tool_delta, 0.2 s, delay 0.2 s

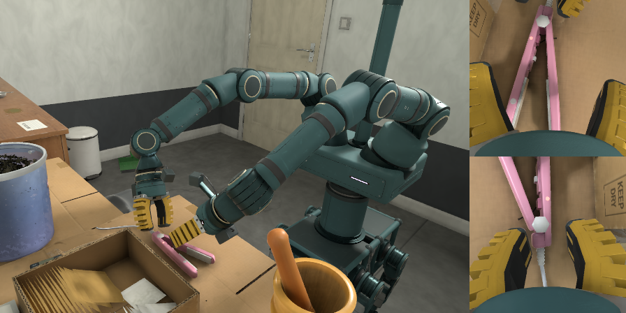R -163 471 653, 21 83 -52, -62 -29 -73, 34. L -67 446 598, -58 74 35, 61 11 79, 76. Camera 520, 2 40 92, 100 -6 0

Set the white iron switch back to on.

R500500500500500500498 L529549429500500500507
